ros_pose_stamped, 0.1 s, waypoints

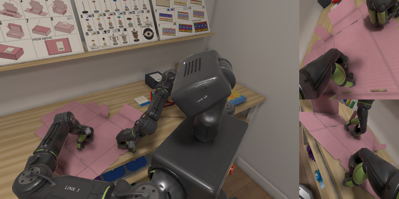R 372 -33 747, 4 1 -100, 97 22 4, 9, tips 16 17 107, 20 37 69, 6 44 74, -10 41 66, -21 39 60. L 538 60 744, -3 18 -98, -22 96 18, 8, tips 16 -17 107, 20 -37 68, 6 -44 74, -10 -40 66, -22 -39 60. Base. Camera -79 387 1466, 49 -66 -57, -79 -61 2
right_pose: {position: {x: 0.3722, y: -0.0333, z: 0.7469}, orientation: {x: 0.623, y: 0.782, z: 0.016, w: 0.011}}
right_gripper: {position: 0.0088}
right_thumb: {thumb_x: 0.0159, thumb_y: 0.0168, thumb_z: 0.1066}
right_index: {index_x: 0.0198, index_y: 0.0374, index_z: 0.0686}
right_middle: {middle_x: 0.0064, middle_y: 0.0437, middle_z: 0.0743}
right_ring: {ring_x: -0.0100, ring_y: 0.0407, ring_z: 0.0657}
right_little: {little_x: -0.0211, little_y: 0.0394, little_z: 0.0597}
left_pose: {position: {x: 0.5379, y: 0.0598, z: 0.7443}, orientation: {x: 0.114, y: -0.989, z: -0.090, w: 0.005}}
left_gripper: {position: 0.0082}
left_thumb: {thumb_x: 0.0161, thumb_y: -0.0172, thumb_z: 0.1065}
left_index: {index_x: 0.0196, index_y: -0.0372, index_z: 0.0680}
left_middle: {middle_x: 0.0061, middle_y: -0.0436, middle_z: 0.0742}
left_ring: {ring_x: -0.0100, ring_y: -0.0399, ring_z: 0.0663}
left_little: {little_x: -0.0216, little_y: -0.0390, little_z: 0.0599}
base: {forward: 0.0000, left: 0.0000, turn_left: 0.000}

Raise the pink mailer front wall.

right_pose: {position: {x: 0.3800, y: -0.0344, z: 0.7427}, orientation: {x: 0.623, y: 0.782, z: 0.016, w: 0.011}}
right_gripper: {position: 0.0090}
right_thumb: {thumb_x: 0.0163, thumb_y: 0.0175, thumb_z: 0.1065}
right_index: {index_x: 0.0198, index_y: 0.0374, index_z: 0.0685}
right_middle: {middle_x: 0.0064, middle_y: 0.0438, middle_z: 0.0737}
right_ring: {ring_x: -0.0100, ring_y: 0.0407, ring_z: 0.0652}
right_little: {little_x: -0.0208, little_y: 0.0394, little_z: 0.0599}
left_pose: {position: {x: 0.5370, y: 0.0593, z: 0.7331}, orientation: {x: 0.112, y: -0.990, z: -0.085, w: 0.007}}
left_gripper: {position: 0.0085}
left_thumb: {thumb_x: 0.0157, thumb_y: -0.0166, thumb_z: 0.1062}
left_index: {index_x: 0.0196, index_y: -0.0372, index_z: 0.0679}
left_middle: {middle_x: 0.0061, middle_y: -0.0437, middle_z: 0.0743}
left_little: {little_x: -0.0211, little_y: -0.0389, little_z: 0.0593}
